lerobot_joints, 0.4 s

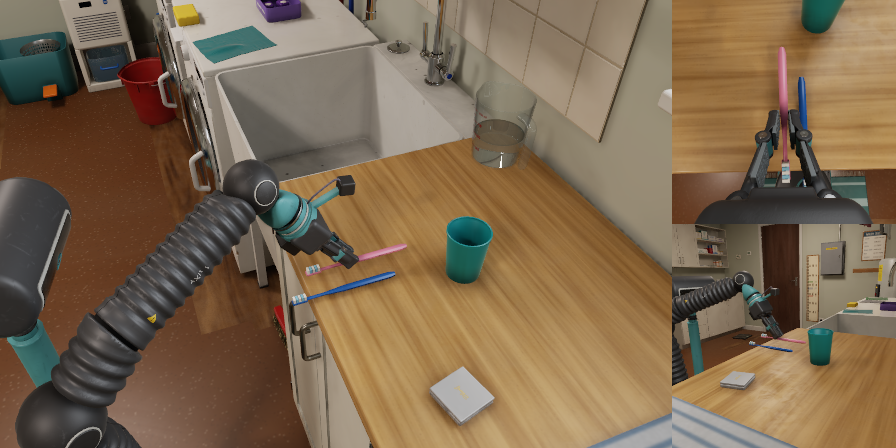R joints -28 -16 85 -18 76 27, 459 130 930, 61 0 -79, 0 -100 0, 11. Torso joints 73. Camera 209 -525 1618, 25 71 -66, 94 -35 -2
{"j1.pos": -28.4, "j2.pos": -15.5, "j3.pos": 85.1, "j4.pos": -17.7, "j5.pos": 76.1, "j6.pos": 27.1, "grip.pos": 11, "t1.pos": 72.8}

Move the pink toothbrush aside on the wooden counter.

{"j1.pos": -31.4, "j2.pos": -15.8, "j3.pos": 89.5, "j4.pos": -19.8, "j5.pos": 73.1, "j6.pos": 31.3, "grip.pos": 31, "t1.pos": 72.8}
